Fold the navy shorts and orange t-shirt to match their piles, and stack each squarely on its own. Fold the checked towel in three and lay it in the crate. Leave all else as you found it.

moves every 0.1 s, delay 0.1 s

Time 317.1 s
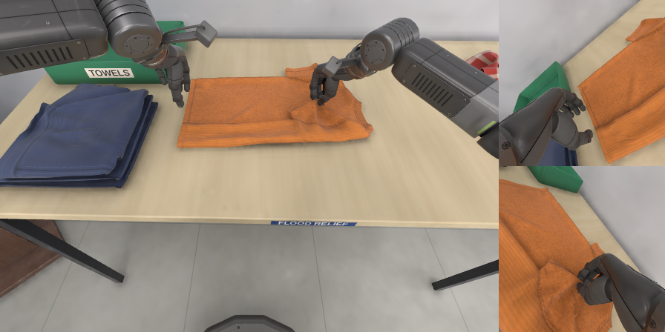C554 R547605381500600500455500590000t515547621i522559625m504558624r488555622l472557609e601564294 L463587365500600500502500400039t515480624i521426625m504426625r487426622l472424609e401531290 E500543

R500498507t500486504i500502500m500503501r500505500l500505500
R500497508t500481504i500509501m500507501r500508500l500508500
R500496508t500493501i500503500m500502500r500502500l500502500
R500496507t500492500i500507500m500507500r500508500l501508500
R500495507t500501500i500501500m500501500r500501500l501501500
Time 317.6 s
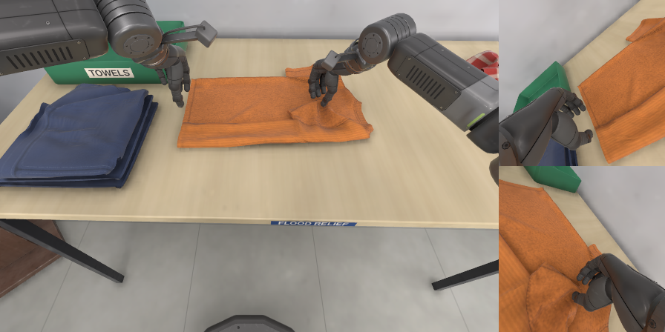C554 R547605385500600500455500589023t515527625i521565625m504565625r488565622l472567609e598563296 L463587365500600500503500400039t515480624i521426625m504426625r487426622l472424609e401531290 E500543

R500494505500502500500t500496500i500505500m500505500r500506500l500506500
R500491503501504500500t500495500i500505500m500505500r500505500l500505500
R502491502501505499500
R502490501500505499500t500499500i500501500m500501500r500501500l500501500
R502490500500504500500t500498500i500501500m500502500r500501500l500501500
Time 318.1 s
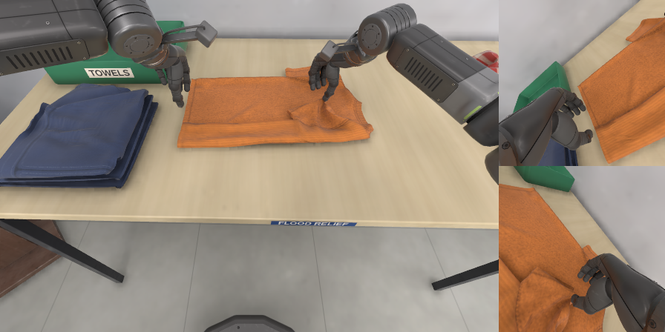C554 R547602388500600500460500592036t515522625i521572625m504572625r488573622l473575609e596562298 L463587365500600500502500400039t515480624i521426625m504426625r487426622l472424609e401531290 E500543

R502490500500503500500t500499500i500501500m500501500l500501500
R502490500500503500500
R501490500500503500500r500501500l500501500
R501490499500503500500
R501490499500503500500e499492501
